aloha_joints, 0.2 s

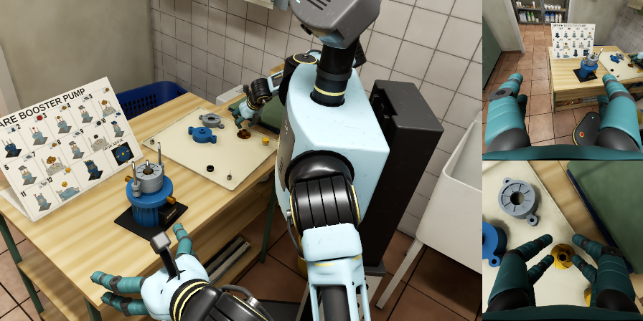R joints 90 131 -129 119 -148 46 -8, 200 -607 844, 22 -45 -86, -90 -44 0, 27, tips 19 -22 131, 19 22 131, -19 22 131, -19 -22 131. L joints -20 40 66 132 -65 92 -116, 338 334 1183, 59 -68 -43, -73 -68 8, 112, tips 19 66 131, 19 -66 131, -19 -66 131, -19 66 131. Torso joints 742. Base. Camera 220 686 1670, -1 -78 -62, -100 -4 8
[-0.352, 0.703, 1.146, 2.308, -1.142, 1.598, -2.025, 1.00, 0.019, 0.066, 0.131, 0.019, -0.066, 0.131, -0.019, -0.066, 0.131, -0.019, 0.066, 0.131, 1.577, 2.286, -2.259, 2.074, -2.590, 0.801, -0.133, 0.25, 0.019, -0.022, 0.131, 0.019, 0.022, 0.131, -0.019, 0.022, 0.131, -0.019, -0.022, 0.131, 0.742, 0.000, 0.000, 0.000]

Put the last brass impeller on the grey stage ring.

[-0.352, 0.702, 1.146, 2.309, -1.142, 1.598, -2.025, 1.00, 0.019, 0.066, 0.131, 0.019, -0.066, 0.131, -0.019, -0.066, 0.131, -0.019, 0.066, 0.131, 1.629, 2.257, -2.341, 2.037, -2.656, 0.803, -0.058, 0.24, 0.019, -0.022, 0.131, 0.019, 0.022, 0.132, -0.019, 0.022, 0.131, -0.019, -0.022, 0.132, 0.742, 0.000, 0.000, 0.000]
